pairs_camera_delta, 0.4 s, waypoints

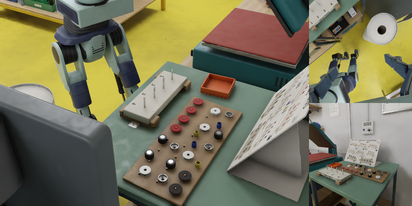R -355 -336 1193, 1 80 60, -79 38 -48, 138. Base. Camera 771, -1 -79 -61

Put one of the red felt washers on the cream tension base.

position x=+1 y=+3 z=-1 rotation rx=+0.2 ry=+0.0 rz=+0.0 | base forward=+70 left=-39 turn_left=+0.4
